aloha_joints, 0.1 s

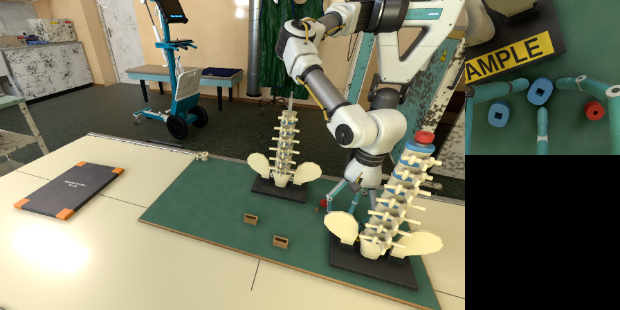R joints 82 31 -108 69 -90 65 -1, 596 -147 749, -1 0 -100, -76 -65 0, 44, tips 0 -29 199, 24 14 199, -25 14 199. Torso joints 370. Base. Camera 1148 -297 1253, -80 -30 -52, -34 94 -1
[1.432, 0.548, -1.892, 1.213, -1.565, 1.140, -0.020, 0.25, 0.000, -0.029, 0.199, 0.024, 0.014, 0.199, -0.025, 0.014, 0.199, 0.370, 0.000, 0.000, 0.000]

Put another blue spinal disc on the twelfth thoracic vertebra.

[1.430, 0.548, -1.893, 1.213, -1.566, 1.137, -0.020, 0.23, 0.000, -0.025, 0.199, 0.022, 0.013, 0.199, -0.022, 0.013, 0.199, 0.370, 0.000, 0.000, 0.000]
